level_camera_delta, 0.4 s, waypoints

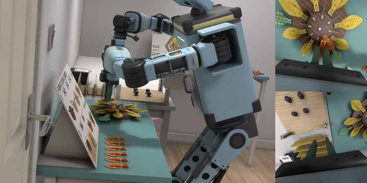R -62 385 2326, 0 100 0, 7 0 -100, 28. L -82 503 1990, 0 100 0, 44 0 -90, 11. Base. Camera 587, 2 22 97, 99 -11 0

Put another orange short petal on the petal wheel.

R500500500 L496515518501499500495 B500500500
